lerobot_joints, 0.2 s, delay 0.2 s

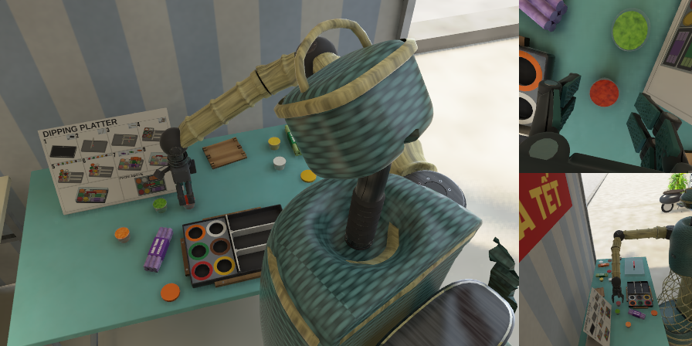R joints 96 20 58 90 96 59 0, 769 -5 875, 0 1 -100, 92 -40 0, 75. Torso joints 767. Base. Camera -192 350 2039, 55 -38 -74, -60 -80 -3
{"j1.pos": 95.7, "j2.pos": 20.5, "j3.pos": 57.7, "j4.pos": 90.1, "j5.pos": 96.0, "j6.pos": 59.4, "j7.pos": -0.2, "grip.pos": 67, "t1.pos": 766.6, "forward.pos": 0.0, "left.pos": 0.0, "turn_left.pos": 0.0}

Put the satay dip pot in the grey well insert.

{"j1.pos": 94.3, "j2.pos": 19.7, "j3.pos": 56.9, "j4.pos": 89.1, "j5.pos": 95.1, "j6.pos": 58.7, "j7.pos": -0.4, "grip.pos": 67, "t1.pos": 766.5, "forward.pos": 0.1, "left.pos": 0.0, "turn_left.pos": 0.0}
